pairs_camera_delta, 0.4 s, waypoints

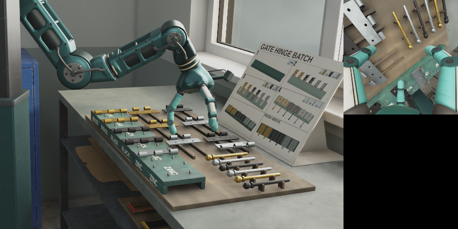R 73 29 1367, 12 99 -12, -60 -3 -80, 121, tips 0 -69 152, 59 34 153, -60 35 152. Base. Camera 476, 5 -96 -26

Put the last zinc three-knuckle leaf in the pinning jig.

position x=+113 y=+9 z=+28 rotation rx=+0.2 ry=+0.5 rz=-0.3 thumb thumb_x=+0 thumb_y=+0 thumb_z=+0 index index_x=+0 index_y=+0 index_z=+0 middle middle_x=+1 middle_y=-1 middle_z=+0 | base forward=+0 left=+0 turn_left=+0.0
